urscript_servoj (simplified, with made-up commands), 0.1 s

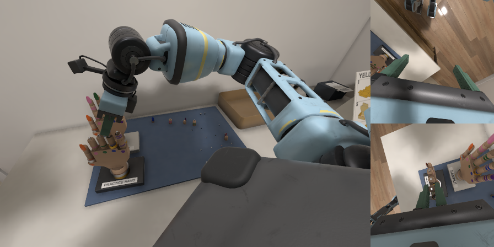R joints 130 54 -85 115 -86 72 14, 518 -174 226, 32 36 -88, 75 -66 1, 14. L joints 142 40 -62 119 130 -115 93, 322 174 367, 0 0 -100, 0 100 0, 110. Torso joints 376. Base. Head -52 40. Camera 177 -67 488, 47 -61 -64, -79 -61 0
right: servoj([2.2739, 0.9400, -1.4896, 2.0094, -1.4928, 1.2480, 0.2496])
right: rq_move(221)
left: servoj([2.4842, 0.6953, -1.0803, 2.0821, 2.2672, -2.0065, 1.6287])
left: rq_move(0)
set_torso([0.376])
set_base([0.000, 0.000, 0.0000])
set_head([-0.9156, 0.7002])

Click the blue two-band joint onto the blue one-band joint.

right: servoj([2.2713, 0.9317, -1.4922, 2.0024, -1.4961, 1.2489, 0.2500])
right: rq_move(255)
left: servoj([2.4835, 0.6952, -1.0806, 2.0811, 2.2664, -2.0071, 1.6275])
